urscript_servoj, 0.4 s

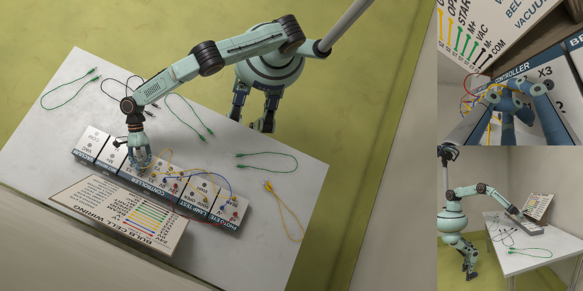R joints 58 68 54 81 64 62, 533 -514 92, 85 23 -48, -47 -11 -88, 14, tips 0 27 100, 8 -1 145, -9 -1 145. Torso joints 269. Base. Camera 871 -331 1531, -31 8 -95, -9 99 11
servoj([1.0085, 1.1948, 0.9416, 1.4132, 1.1186, 1.0770])
rq_move(230)
set_thumb([0.000, 0.027, 0.100])
set_index([0.008, -0.001, 0.145])
set_middle([-0.009, -0.001, 0.145])
set_torso([0.269])
set_base([0.000, 0.000, 0.0000])

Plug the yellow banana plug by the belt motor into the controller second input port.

servoj([1.0066, 1.2344, 0.9171, 1.4183, 1.1137, 1.0647])
rq_move(251)
set_thumb([0.000, 0.028, 0.102])
set_index([0.001, 0.003, 0.143])
set_middle([0.001, 0.002, 0.142])
set_base([0.000, 0.000, 0.0001])
